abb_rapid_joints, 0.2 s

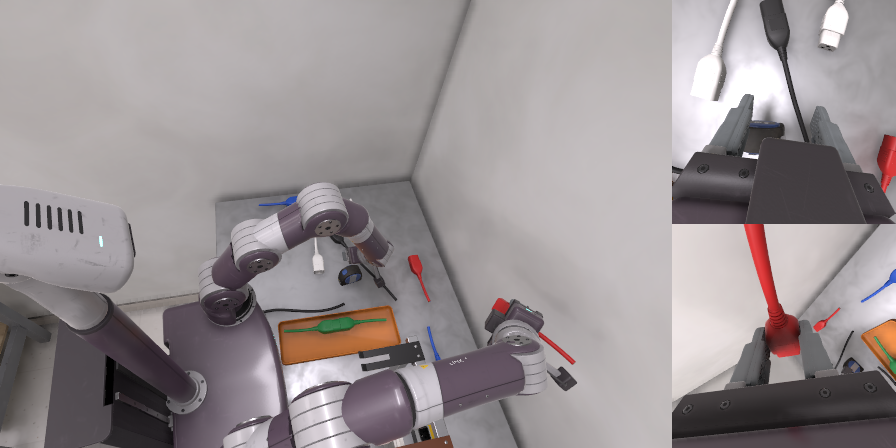R joints 0 12 14 70 -144 -50 34, 601 -94 1231, 58 45 -68, -51 -46 -73, 34. L joints -1 35 12 105 129 -40 -48, 451 294 892, 0 50 -86, 100 -3 -2, 66. Torso joints 672. Base. Camera 157 -249 1905, 21 54 -82, 96 -28 6
T_ROB_R: MoveAbsJ [0.4,12.3,13.6,69.9,-143.8,-50.1,33.7], vmax, fine, tool0;
T_ROB_R: g_MoveTo 34.0;
T_ROB_L: MoveAbsJ [-0.7,34.8,11.8,105.4,129.4,-40.4,-48.4], vmax, fine, tool0;
T_ROB_L: g_MoveTo 65.9;
Set_torso [672.4];
Set_base [0.0,0.0,0.0];

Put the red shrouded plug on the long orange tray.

T_ROB_R: MoveAbsJ [0.2,12.2,13.6,70.0,-144.1,-49.9,34.1], vmax, fine, tool0;
T_ROB_R: g_MoveTo 0.0;
T_ROB_L: MoveAbsJ [-0.5,34.7,11.9,105.5,129.3,-40.1,-48.4], vmax, fine, tool0;
Set_base [9.9,-18.3,-3.8];
